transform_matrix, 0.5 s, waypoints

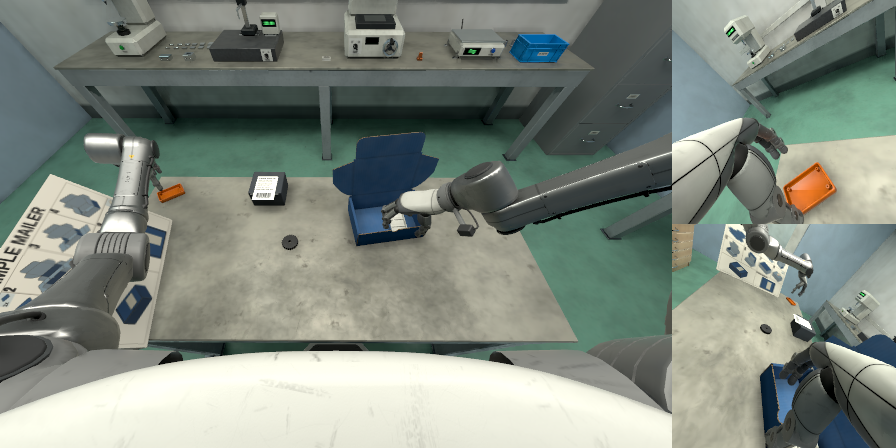R 460 -184 157, 1 0 -100, 43 90 0, 69, tips 12 8 134, 26 94 136, 7 93 135, -11 44 71. L 719 650 90, -1 0 -100, -83 -56 0, 77, tips 11 -4 134, 26 -97 135, 7 -98 136, -11 -44 71. Base. Head 0 56. Camera 126 0 677, 56 0 -83, 0 -100 0
right matrix: -0.901 0.433 0.009 0.460 0.433 0.901 0.000 -0.184 -0.008 0.004 -1.000 0.157; gripper: 0.069; thumb: 0.012 0.008 0.134; index: 0.026 0.094 0.136; middle: 0.007 0.093 0.135; ring: -0.011 0.044 0.071
left matrix: 0.561 -0.828 -0.006 0.719 -0.828 -0.561 0.002 0.650 -0.005 0.004 -1.000 0.090; gripper: 0.077; thumb: 0.011 -0.004 0.134; index: 0.026 -0.097 0.135; middle: 0.007 -0.098 0.136; ring: -0.011 -0.044 0.071
base: 0.000 0.000 0.000
head: 0.001 0.978

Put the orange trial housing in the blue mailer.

right matrix: -0.901 0.433 0.008 0.461 0.433 0.901 0.000 -0.184 -0.007 0.003 -1.000 0.156
left matrix: 0.568 -0.823 -0.003 0.721 -0.823 -0.568 0.006 0.655 -0.007 -0.001 -1.000 0.018; index: 0.025 -0.097 0.135; ring: -0.011 -0.044 0.072
